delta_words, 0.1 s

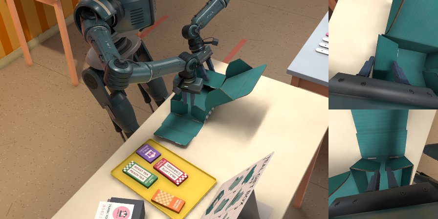R 66 1102 1245, 4 100 5, -95 3 32, 20. L 165 1102 1420, 39 86 -33, -53 -9 -84, 50. Base. Camera 1179, -2 68 74, 100 3 0

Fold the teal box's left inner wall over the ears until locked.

R left 1 down 5 near 1 tipaway 0 open 1 L right 1 down 8 near 3 tipaway 2 ccw 1 tipright 1 close 1 B500500500
